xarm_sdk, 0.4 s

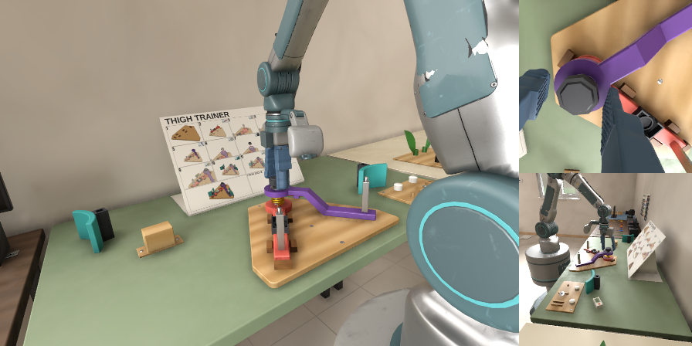R 490 48 93, 1 1 -100, -100 -8 -1, 63. Base. Camera -110 261 321, 93 -24 -29, -27 -96 -7
arm.set_servo_cartesian([489.9, 48.2, 93.4, -179.6, 0.3, -85.6])
arm.set_gripper_position(599)
base.move(0.0, 0.0, 0.0)

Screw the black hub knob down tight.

arm.set_servo_cartesian([502.3, 24.9, 93.1, -179.7, -0.4, -34.4])
base.move(-0.1, 0.2, 0.0)
